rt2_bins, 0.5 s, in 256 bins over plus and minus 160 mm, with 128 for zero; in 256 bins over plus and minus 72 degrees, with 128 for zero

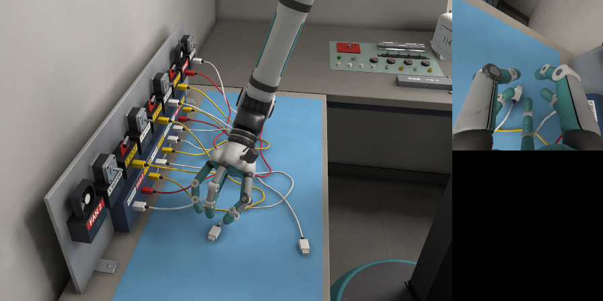R 664 78 70, 44 65 -62, 68 -69 -24, 49, tips 0 -33 147, 31 -10 146, 19 26 146, -19 26 146, -30 -10 147. Camera 723 708 688, -10 -80 -59, -99 14 -1

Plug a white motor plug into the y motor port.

0 128 128 120 127 128 131 176 128 128 128 128 128 128 128 128 128 128 128 128 128 128 128
